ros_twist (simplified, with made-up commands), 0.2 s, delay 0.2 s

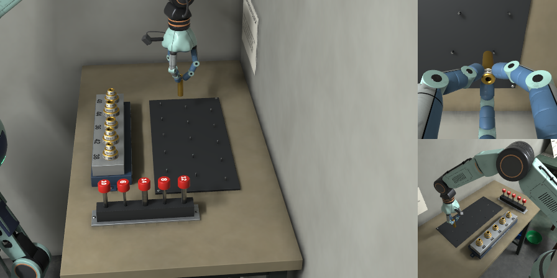R 455 383 116, 0 0 -100, 14 99 0, 12, tips 0 -13 146, 12 7 146, -12 7 146. Base. Camera 1002 -1280 1028, -22 81 -54, 96 27 1

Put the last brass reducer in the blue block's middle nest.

twist: {linear: {x: -0.113, y: -0.199, z: 0.052}, angular: {x: 0.00, y: 0.00, z: 0.00}}
gripper: {position: 0.000}
thumb: {thumb_x: 0.000, thumb_y: 0.000, thumb_z: 0.000}
index: {index_x: 0.000, index_y: 0.000, index_z: 0.000}
middle: {middle_x: 0.000, middle_y: 0.000, middle_z: 0.000}
cmd_vel: {linear: {x: 0.000, y: 0.000}, angular: {z: 0.00}}
